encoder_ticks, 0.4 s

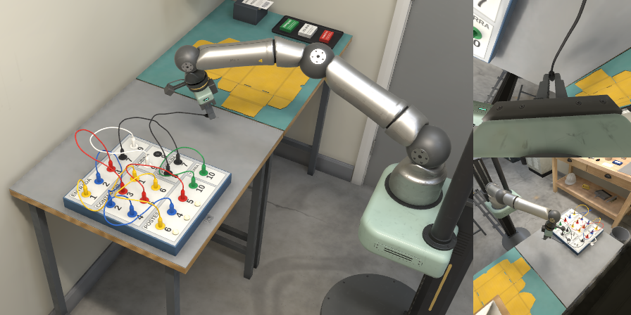R joints 11 67 53 49 125 -99 -20, 681 43 132, -22 -24 -94, 72 -69 1, 10. Torso joints 493. Camera -1 1363 1284, 30 -68 -67, -89 -45 6
2173,2805,2651,2606,3474,921,1824,10,493

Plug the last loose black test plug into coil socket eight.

2152,2785,2705,2585,3521,1102,2049,0,493
